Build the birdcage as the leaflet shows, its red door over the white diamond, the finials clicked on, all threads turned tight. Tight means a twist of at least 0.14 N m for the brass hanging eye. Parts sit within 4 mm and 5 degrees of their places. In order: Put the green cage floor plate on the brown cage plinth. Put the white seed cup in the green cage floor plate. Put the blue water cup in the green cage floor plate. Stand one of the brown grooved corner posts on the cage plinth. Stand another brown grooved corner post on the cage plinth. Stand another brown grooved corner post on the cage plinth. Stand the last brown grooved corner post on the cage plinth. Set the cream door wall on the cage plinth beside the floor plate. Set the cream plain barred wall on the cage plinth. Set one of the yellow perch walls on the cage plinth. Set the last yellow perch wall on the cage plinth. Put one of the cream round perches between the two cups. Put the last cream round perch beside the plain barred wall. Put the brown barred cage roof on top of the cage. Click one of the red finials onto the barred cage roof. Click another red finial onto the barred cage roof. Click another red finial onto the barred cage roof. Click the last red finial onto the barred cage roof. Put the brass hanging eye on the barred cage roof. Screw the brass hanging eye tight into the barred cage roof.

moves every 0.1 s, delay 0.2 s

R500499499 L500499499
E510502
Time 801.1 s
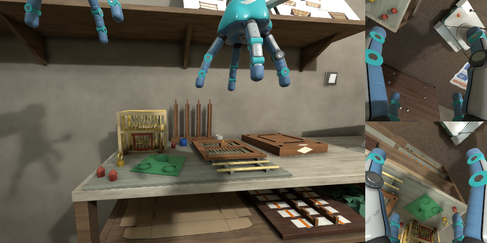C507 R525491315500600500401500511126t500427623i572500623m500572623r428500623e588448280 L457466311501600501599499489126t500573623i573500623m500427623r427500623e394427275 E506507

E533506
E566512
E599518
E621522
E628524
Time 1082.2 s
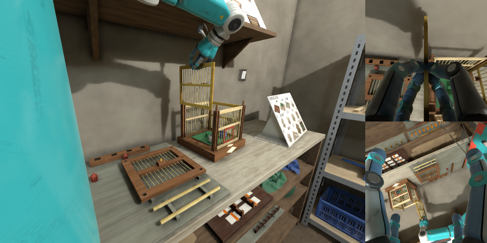C516 R588481226452576543430437533126t500427623i572500623m500572623r428500623e607483146 L513485417451561562527443578006t500510622i510500622m500490623r491500623e479444344 E555516

L508498505501500501500
L507499504
L504500502
L501501500
L499502499
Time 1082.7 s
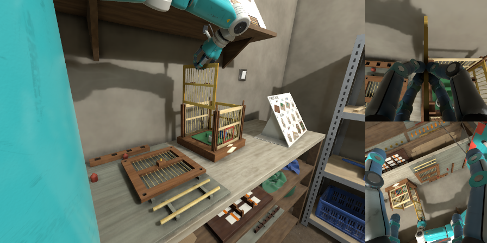C516 R588481226452576543430437533126t500427623i572500623m500572623r428500623e607483146 L517485419450559563528442577006t500510622i510500622m500490623r491500623e485447343 E555516

L499502499
hold
L500500499
L500499498
L500499498
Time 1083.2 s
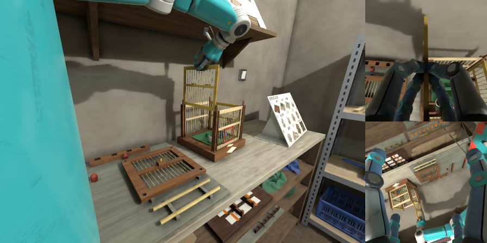C516 R588481226452576543430437533126t500427623i572500623m500572623r428500623e607483146 L518486419450559563528442577006t500510622i510500622m500490623r491500623e486448343 E555516

L499499499500500499500
L498501501499500499500
L497503502498500499500i479500485m499522486
L497504502m499522486
L497505501499500499500m499522486
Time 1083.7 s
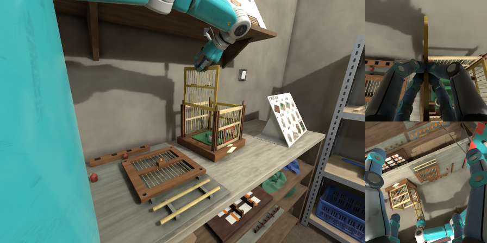C516 R588481226452576543430437533126t500427623i572500623m500572623r428500623e607483146 L518487419451560563528443577006t500510622i510500622m500490623r491500623e486449343 E555516

L498506500m499522486
L498508500m499522486
L499509500m499522486
L499505499m499522486
L499500499m499522486
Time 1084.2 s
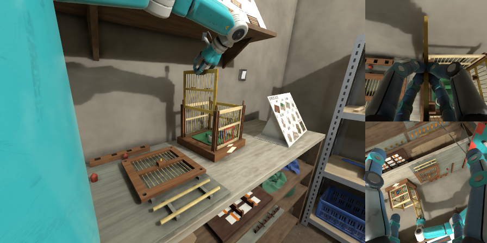C516 R588481226452576543430437533126t500427623i572500623m500572623r428500623e607483146 L517492420451562562527444578006t500510622i510500622m500490623r491500623e485451344 E555516

Lm499522486
Lm499522486
L499499500m499522486
L499504500m499522486
L499511499m499522486
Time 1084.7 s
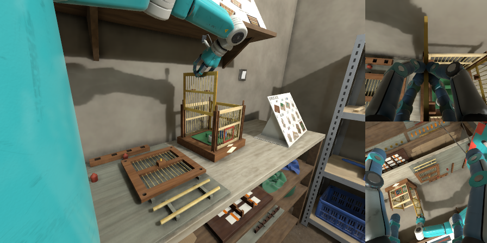C516 R588481226452576543430437533126t500427623i572500623m500572623r428500623e607483146 L517493420451562562527443578006t500510622i510500622m500490623r491500623e485451345 E555516

L499520499m499522486
L498526500m498522486
L499530499m498522486
L499531499m498522486
L499530499m498522486
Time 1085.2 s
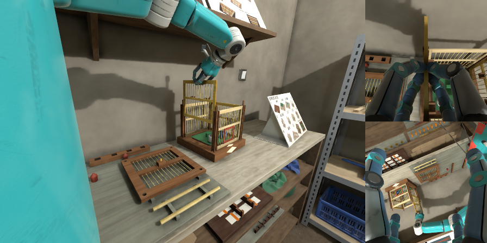C516 R588481226452576543430437533126t500427623i572500623m500572623r428500623e607483146 L517505420451562562527444578006t500510622i510500622m500490623r491500623e485456346 E555516

L499530499m498522486
L499531500m498522486
L499530500m498522486
L499528499m498522486
L499525499m498522486
